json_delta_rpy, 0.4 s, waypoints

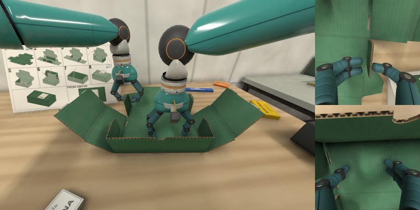R 430 -36 18, 0 1 -100, -2 100 1, 83, tips 0 -51 145, 12 46 146, -12 52 146. L 573 118 45, -1 0 -100, -2 100 0, 18, tips 0 17 129, 12 -17 131, -12 -17 131. Base. Head 0 33. Camera 195 0 270, 84 0 -54, 0 -100 0

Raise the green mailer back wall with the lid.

{"right": {"position": {"x": -1.2, "y": -2.9, "z": -18.0}, "rotation": {"roll": -0.2, "pitch": 0.6, "yaw": -0.1}, "grip": 0.63, "thumb": {"thumb_x": 0.0, "thumb_y": 3.8, "thumb_z": 0.9}, "index": {"index_x": 0.0, "index_y": -0.3, "index_z": 1.1}, "middle": {"middle_x": 0.0, "middle_y": -1.9, "middle_z": 1.2}}, "left": {"position": {"x": 2.0, "y": 0.0, "z": -1.9}, "rotation": {"roll": 0.1, "pitch": 0.2, "yaw": -0.5}, "grip": 0.05, "thumb": {"thumb_x": 0.0, "thumb_y": -4.3, "thumb_z": 0.2}, "index": {"index_x": 0.0, "index_y": 7.7, "index_z": 0.0}, "middle": {"middle_x": 0.0, "middle_y": 7.7, "middle_z": 0.0}}}
